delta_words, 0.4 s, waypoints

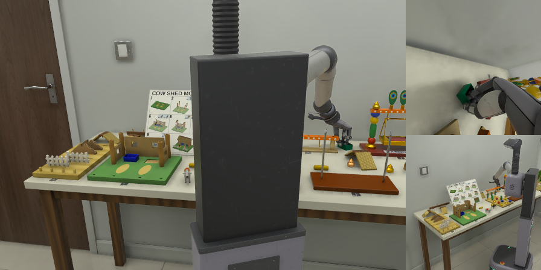R 572 494 1313, 6 98 -20, 95 0 30, 0, tips 13 32 104, 20 44 106, 5 45 106, -8 34 54. Base. Camera 1296, -1 32 95, 100 3 0

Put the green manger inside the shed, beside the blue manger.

R up 23 tipaway 0t500505498i499497499m501498499r500501497 B500500500
